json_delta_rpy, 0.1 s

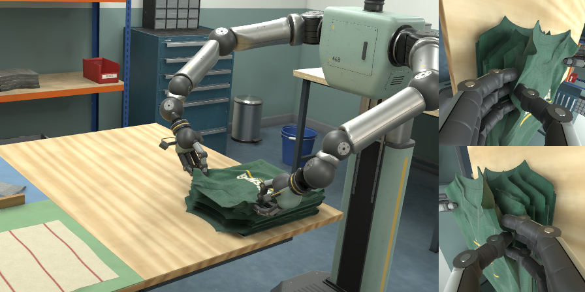R 653 -70 90, -4 75 -66, 3 -66 -75, 0, tips 0 -8 145, 23 -3 145, 0 10 148, -23 -4 144. L 642 205 93, 5 -75 -66, 4 -65 75, 2, tips 0 11 146, 23 -2 146, 0 -9 149, -23 1 145. Base. Camera 1627 1265 733, -58 -75 -32, -80 59 8

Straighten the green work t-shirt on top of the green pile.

{"right": {"position": {"x": 0.1, "y": -1.7, "z": 0.0}}, "left": {"position": {"x": -0.1, "y": 1.6, "z": -0.5}, "grip": 0.00}}
